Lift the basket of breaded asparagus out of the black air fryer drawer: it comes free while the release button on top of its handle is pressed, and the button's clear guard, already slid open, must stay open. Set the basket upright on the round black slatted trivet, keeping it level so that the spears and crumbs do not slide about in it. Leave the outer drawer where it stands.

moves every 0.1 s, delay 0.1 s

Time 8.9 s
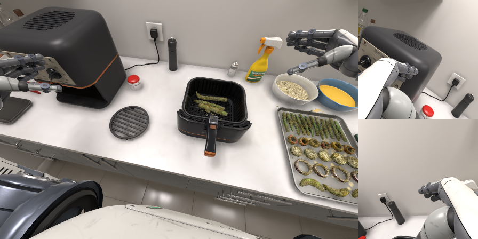C557 R575551333414539533523473593096t515488623i521606624m504606625r487607622l472604602e603580242 L414556319565536567565519426096t515512623i521394624m504394625r487393622l472396602e425605253

hold
Rt507504501i500503499m500501500
Rt537527501i501509496m500509499r500504499
Rt557557487i503525486m500522495r499513495l497504497
Rt548581466i505530479m500538483r497528485l494509493
Rt508585454i504527478m500534480r496530480l490516486
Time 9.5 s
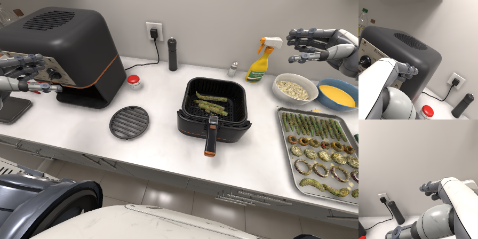C557 R575551333414540533523473593087t554514623i522616620m504618624r487612620l471605602e603580242 L414556319565536567565519426096t515512623i521394624m504394625r487393622l472396602e425605253

Rt485559465i503515485m501520484r496520485l491516485
Rt480529483i501505495m501508492r498509492l495507493
Rt488508496i499499501m500501499l498502497
Rt495493506i493476518m499479515r500489509l499498501
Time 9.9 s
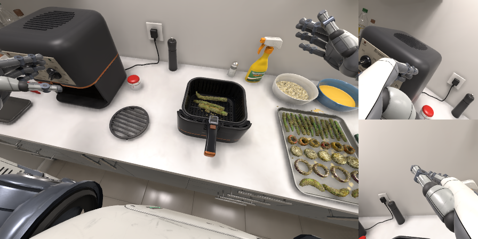C557 R575551333414539533523473593031t563600576i526640602m505652604r483642600l462620589e603580242 L414556319565536567565519426096t515512623i521394624m504394625r487393622l472396602e425605253

Rt493478512i491443526m499425519r503445521l502477513
Rt484465511i493423518m501400483r506408496l510438506
Rt471458500i498442504m503424454r506419460l515426475
Rt473465495i500472497m502470456r504458447l511452455
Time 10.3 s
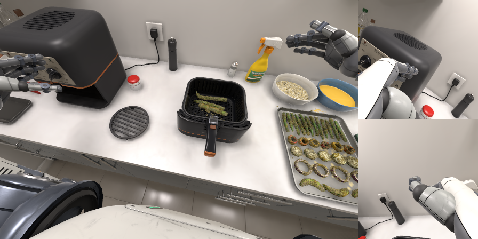C557 R575551333414540533523473593000t550581588i516581629m504574619r486582619l466587606e603580242 L414556319565536567565519426096t515512623i521394624m504394625r487393622l472396602e425605253

Rt482478493l507485467
Ri500497499m500499494l503499489
Rt496498497l501500496
R500499500t499499498 L500499500
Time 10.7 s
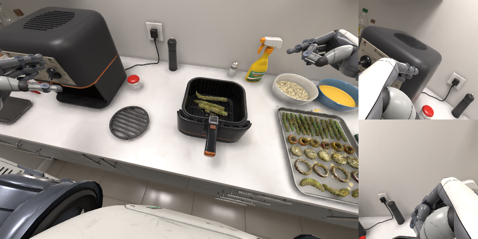C557 R575551333414540533523473593000t523545582i517550625m506544575r490540566l477538563e603580242 L414556319565536567565519426096t515512623i521394624m504394625r487393622l472396602e425605253

R500495500t499499499e500495500 L500495500e500495500
R500490500t499500499e500489500 L500490500e501489500
R500485500t499500499e500484500 L500485500e501485500
R500481500e500481500 L500481500e500481500
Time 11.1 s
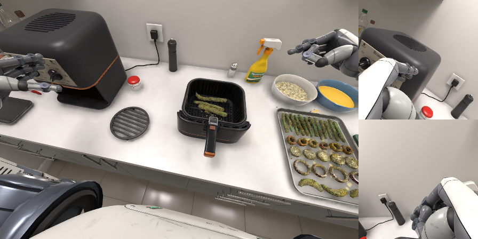C557 R575550333414540533523473593000t522544581i517547624m506543574r490540566l478538560e603579242 L414555319565536567565519426096t515512623i521394624m504394625r487393622l472396602e425604253

R500477500e500478501 L500477500e498478501
R500473500e501476502 L500473500e495476502
R500476500e501478501 L500476500e497478501
R500479500e500479500 L500479500e500479500
